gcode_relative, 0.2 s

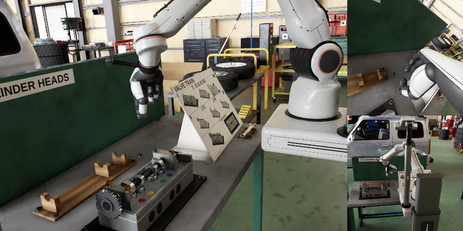R 568 256 177, 4 4 -100, 65 -76 0, 11, tips 24 43 155, 25 90 156, 9 62 105, -14 57 94, -30 56 84. Base. Camera -13 1051 476, 47 -83 -29, -88 -48 -6

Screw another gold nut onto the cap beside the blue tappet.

G91 G1 X25.8 Y-48.2 Z-8.6 A1.1 B-0.7 C-2.0 S11.2
